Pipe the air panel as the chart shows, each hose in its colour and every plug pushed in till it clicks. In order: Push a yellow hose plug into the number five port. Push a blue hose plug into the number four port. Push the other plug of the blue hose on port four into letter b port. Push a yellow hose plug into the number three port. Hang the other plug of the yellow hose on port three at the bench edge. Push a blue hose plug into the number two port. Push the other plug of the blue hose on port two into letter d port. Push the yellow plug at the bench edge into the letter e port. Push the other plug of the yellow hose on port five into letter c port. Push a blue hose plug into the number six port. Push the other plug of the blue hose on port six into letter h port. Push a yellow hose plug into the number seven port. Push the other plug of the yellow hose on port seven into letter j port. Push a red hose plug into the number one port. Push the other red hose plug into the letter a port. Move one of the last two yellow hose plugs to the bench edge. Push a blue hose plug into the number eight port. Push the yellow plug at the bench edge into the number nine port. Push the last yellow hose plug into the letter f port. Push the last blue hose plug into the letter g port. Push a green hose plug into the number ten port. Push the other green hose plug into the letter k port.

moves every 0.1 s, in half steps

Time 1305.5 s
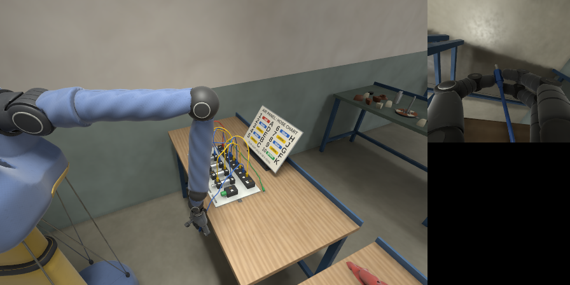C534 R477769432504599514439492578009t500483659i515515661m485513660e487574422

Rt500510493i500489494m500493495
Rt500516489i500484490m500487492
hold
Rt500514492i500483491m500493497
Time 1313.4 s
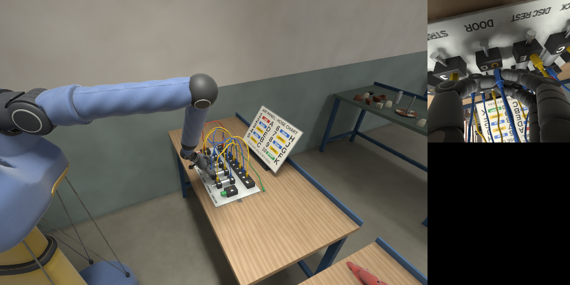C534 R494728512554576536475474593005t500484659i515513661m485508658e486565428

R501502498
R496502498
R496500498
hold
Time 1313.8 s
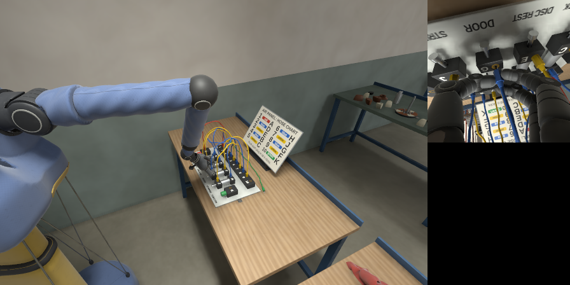C534 R495729512554576536475474593004t500484659i515513661m485508658e486566428

hold
hold
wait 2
R501498498t500506497i500490494m500498499
R503498499t500509496i500488493m500496498
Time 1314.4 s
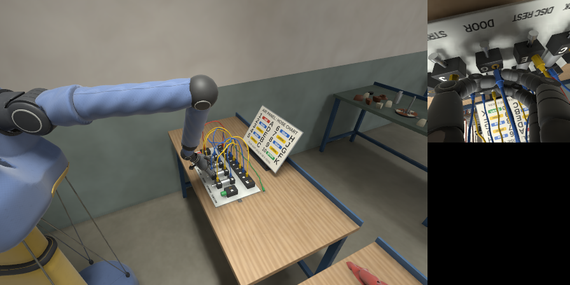C534 R495729512554576536475474593004t500484659i515513661m485508658e486566428

Ri500487493
Rt500510496m500497499
R499500497i500486493m500498499
R499504497
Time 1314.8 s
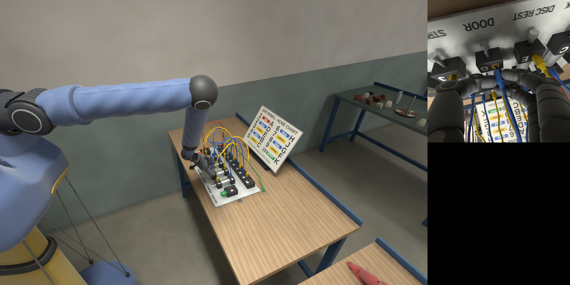C534 R495729512554576536475474593001t500485658i515514661m485504656e486566428

R499508497
R499510497
hold
hold
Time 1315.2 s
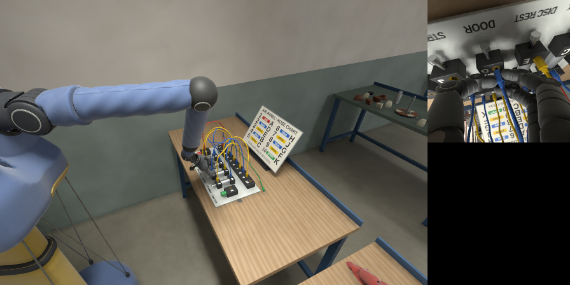C534 R495731512554576536475474593000t500486658i515514661m485503656e486568428

hold
hold
hold
hold
R498498499t500505498i500490495
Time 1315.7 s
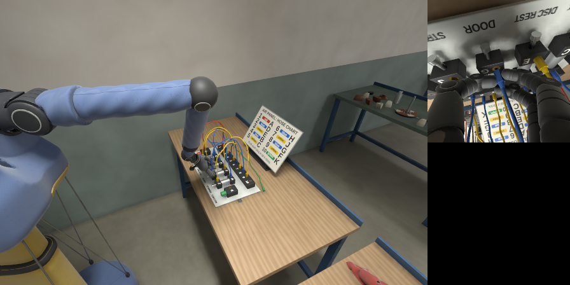C534 R495731512553576536475474593000t500486658i515514661m485503656e486568428

R496498498t500501500i500498500
Rt500499500i500501500m500501500
R498496499500500500500t500498500i500502500m500503500
R498490499501498509500t500496499i500503499m500505500
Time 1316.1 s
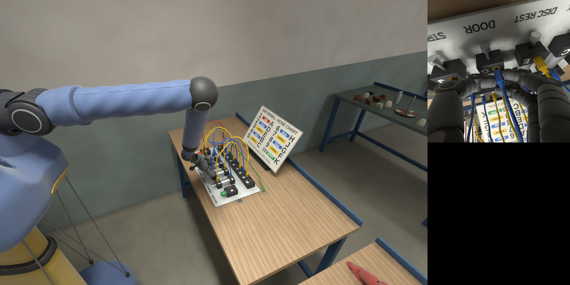C534 R495731512553577536475474593005t500483659i515516661m485505656e486568428

R500480500501496518500t500495500i500505499m500509501
R501474498501494522500t500495500i500504499m500511503
R501474498501494522500t500498500i500501499m500509503
R501482498502496516500t500501500i500499500m500506503
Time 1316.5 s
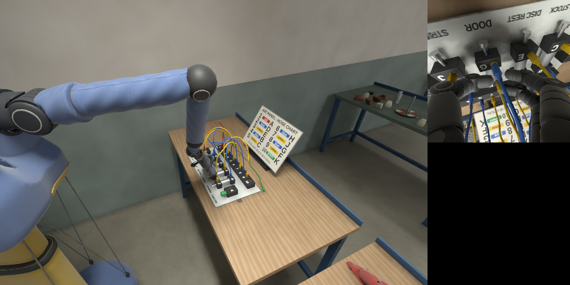C534 R495727512540583538476469592017t500479658i515520660m485516658e485557428

Rt500501500
Ri500499500m500502501
hold
hold
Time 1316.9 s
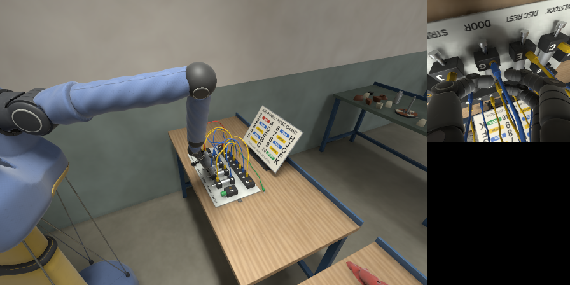C534 R495727513538584539476468592016t500480658i515519660m485518660e485556428

hold
Rt500505500i500495500m500495500
hold
Ri500495500m500495500
Rt500503500i500495500m500495500
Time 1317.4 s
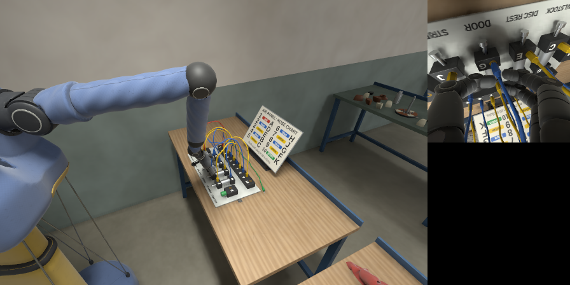C534 R495726513538584539476468592007t500484658i515514660m485514660e485555428

Rt500503500i500495500m500495500
Rt500504500i500495500m500495500
Rt500502498i500497498m500498499
Rt500512493i500489494m500491495
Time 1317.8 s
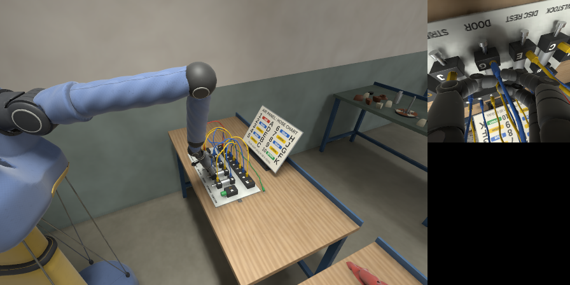C534 R495726513538584539476468592002t500486659i515512661m485509660e485555428

Rt500519487i500483490m500486491
Rt500518488i500483491m500486492
Rt500516489i500482490
Rt500517489i500481490m500490495
Rm500490494
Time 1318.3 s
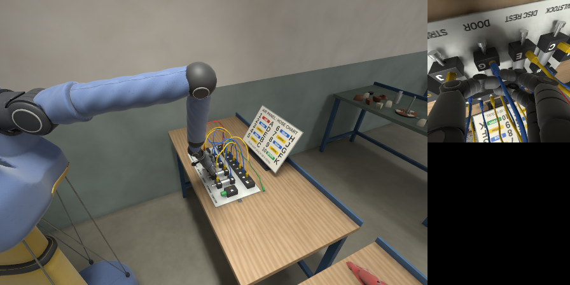C534 R495726513538584539476468592000t500492656i515509659m485501656e485555428

Rt500517488
Ri500480489m500489494
hold
R498500495
R500504489
R501512487
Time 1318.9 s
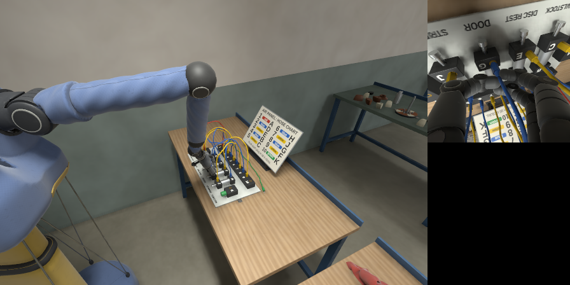C534 R495726512538584540476468592000t500493656i515510659m485501656e485555428

R502518490
R501526492
R501532492
R501534492t500515490i500480492m500490494
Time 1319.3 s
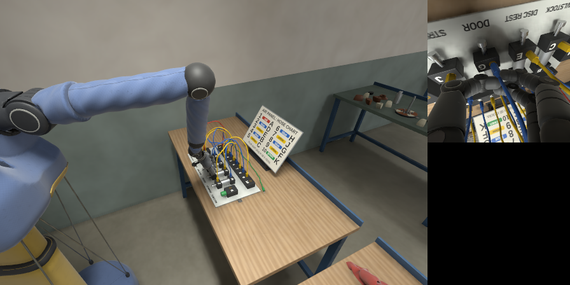C534 R496727513537584540477467591000t500494654i515511657m485501656e485557428

Rt500514492i500481493m500491495
hold
Rt500512494i500482495m500492496
Rt500510495i500483496m500493497
Rt500507497i500485497m500495498
Rt500505498i500487498m500496499
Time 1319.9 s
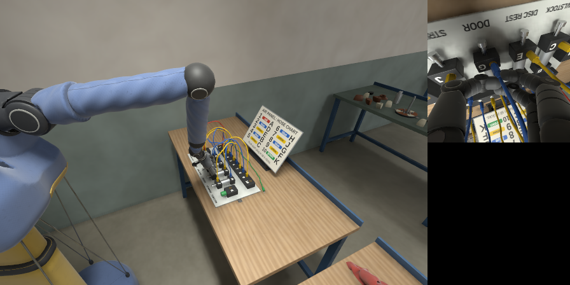C534 R496727513537584540477467591000t500494654i515511657m485502656e485557428

Rt500503499i500488499m500498500
Rt500501501i500490501m500499501
Rt500499502i500492502m500501502
R498528490498500495500
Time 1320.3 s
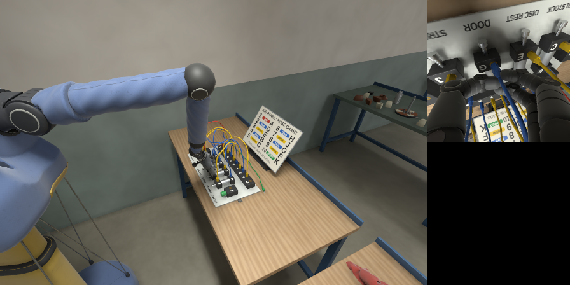C534 R496728513537584540477467592000t500493655i515511657m485503657e485557428

Rt500499502i500493502m500501502
hold
hold
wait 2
R500510489
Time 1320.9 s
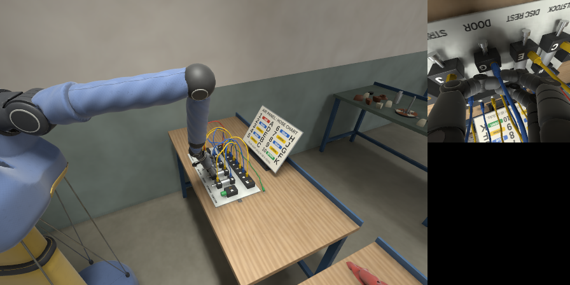C534 R496728513537584539477468592000t500493655i515511657m485503657e485557428

R503500488
R503506493
R500516494
R500524494
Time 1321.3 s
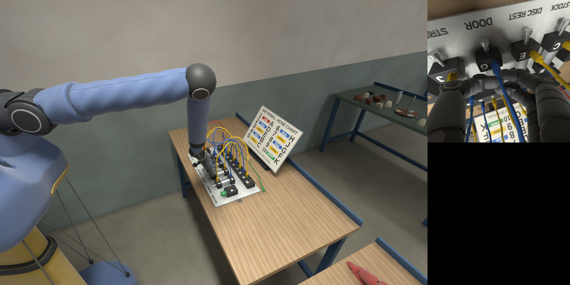C534 R497728512538584539477468592000t500491657i515511658m485503658e485557428

R500524496
R500524494
hold
hold
hold
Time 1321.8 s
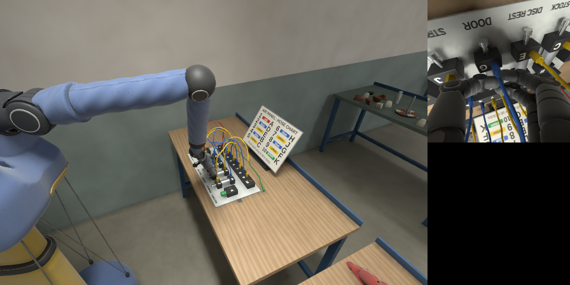C534 R497729513538584539477468592000t500492656i515511657m485503658e485558428

R499520491t500500501
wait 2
R498508495
R497496497
R498494499
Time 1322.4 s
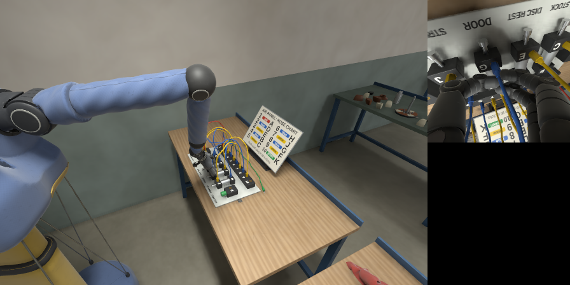C534 R497728513538584539477468592000t500491658i515510658m485504659e485557428

R499494497t500502499
R497494497i500494499
Ri500494498m500499499
R497504497t500503498
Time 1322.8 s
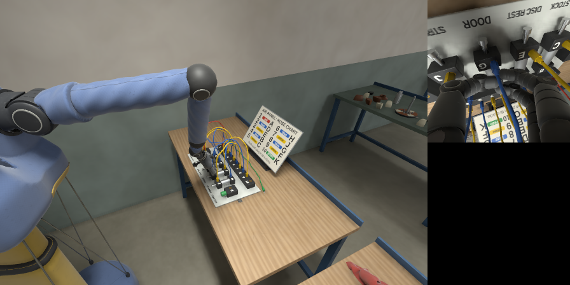C534 R497728513538584539476468592000t500491658i515509661m485504659e485557428

R497510497i500493497m500498499
R498510495t500504498
R498508495
Rt500504498i500493498m500497499
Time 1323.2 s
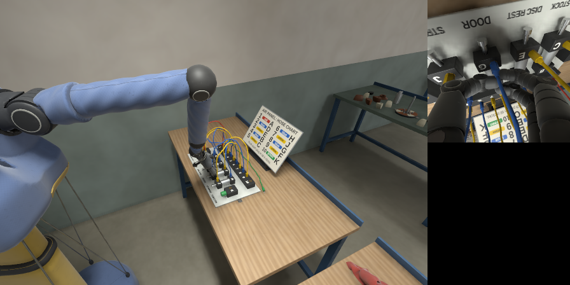C534 R497729513538584539476468592000t500493657i515508659m485503658e485558428

Ri500492498
Rt500504497i500492497
Rt500505497m500496498
Ri500491497
hold
Rt500506496m500495497
Ri500491497
Ri500490497
Rt500506496
Rt500500498i500497498m500501499
Rt500489503i500509501m500513502
Rt500482503i500517502m500516502
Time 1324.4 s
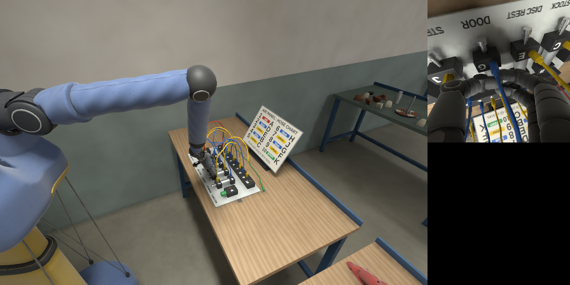C534 R497729513538584539477468592000t500491656i515509658m485506658e485558428

Rt500480504i500517502m500517502
Rt500488501i500512501m500512501
Rt500496499i500504500
Rt500500499
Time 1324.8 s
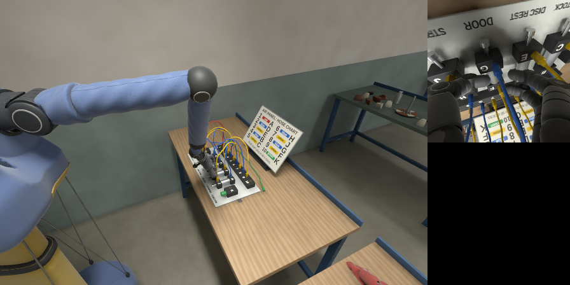C534 R497730513538584539476469592029t500473659i515526660m485523660e485559428

Ri500499500
hold
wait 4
R496494498
R491484496
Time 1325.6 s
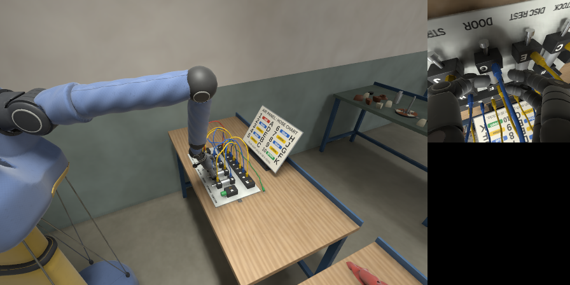C534 R497730513539584539476469592029t500474658i515525660m485524660e485559428

R481470494
R466456488
R452446480
R435438468
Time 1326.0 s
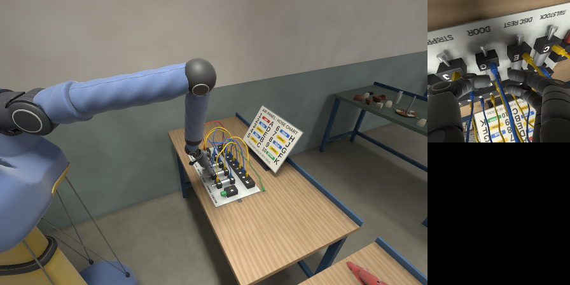C534 R491722511539584539476468592029t500474658i515525660m485524660e484551427

R427432463
R427428463494500504500
R432428467485502509500
R446434475472502514500e482438507
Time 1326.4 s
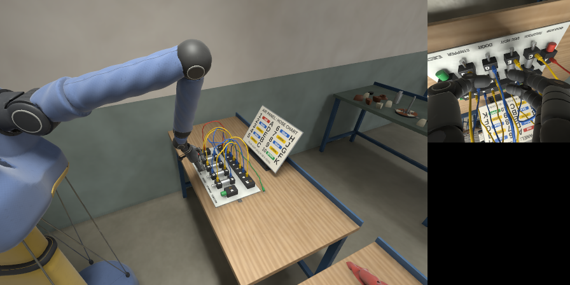C534 R476708503537586535477472593029t500474658i515525660m485525660e480537426

R456442481461504520500
R465446485458504523500
R467450486461506520500
R471454486470504514500
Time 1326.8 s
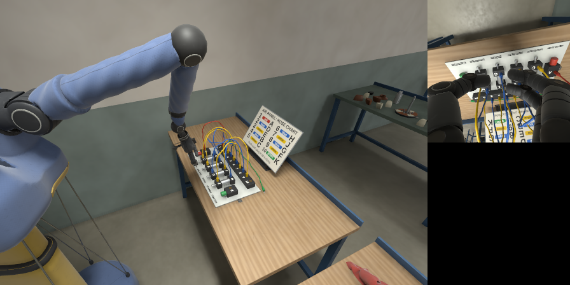C534 R468698499524596511481493598029t500474658i515525660m485525660e478528428

R475462487483502508500
R482474490
hold
R497496497
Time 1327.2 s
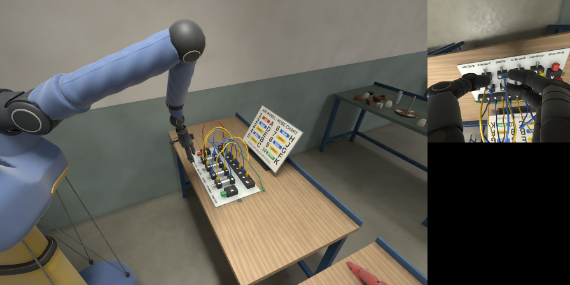C534 R464692497521598504482500598029t500474658i515525660m485525660e477526429

hold
hold
R497496481498496499500
R498496462497490501500
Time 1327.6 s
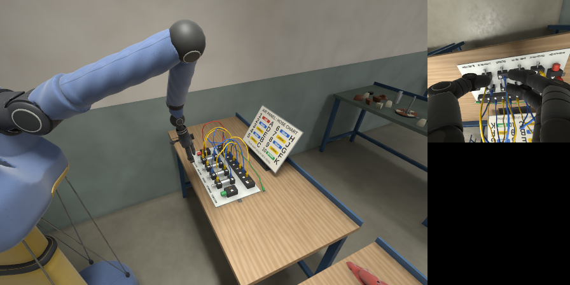C534 R464693496521598504481500598029t500474658i515525660m485525660e476525429

R499496445495472502500
R503496436490454504500
R505498431486436507500
R506500429485424509500
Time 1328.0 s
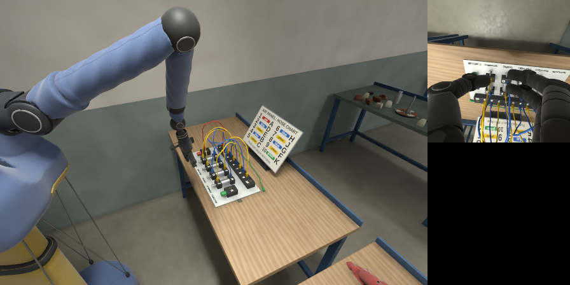C534 R465693486518598503459505591029t500474658i515525660m485525660e473516426

R510500430485418509500
R510500435487416510500e479464498
R512500436487416510500
R514500436490416509500
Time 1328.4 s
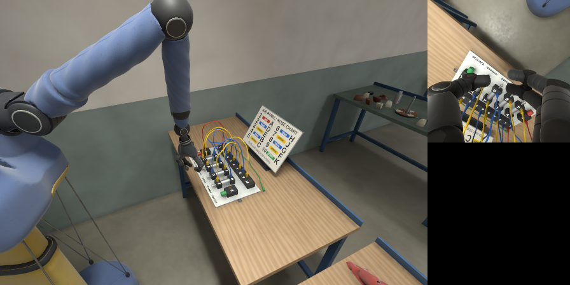C534 R467694471510599501411508545029t500474658i515525660m485525660e468508424

R515500435492416509500
R516502431493416510500
R517504429493422510500
R518502432496434509500
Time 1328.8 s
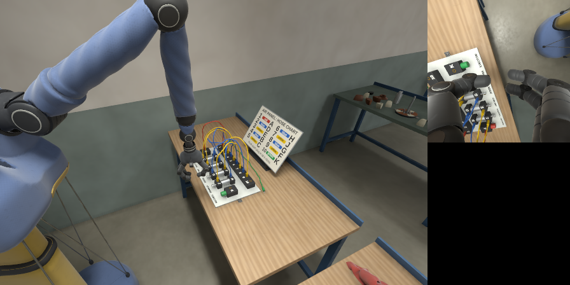C534 R471695457503600500401503487029t500474658i515525660m485525660e465503424

R517502440498448506500
R512502451499470502500
R507502462499488502500
hold
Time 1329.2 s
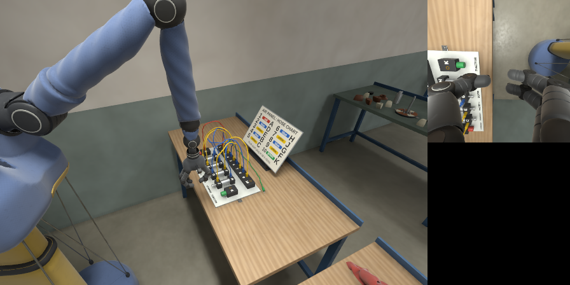C534 R474696447500600499407500463029t500474658i515525660m485525660e464501423

R500498494
hold
hold
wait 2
B500499500
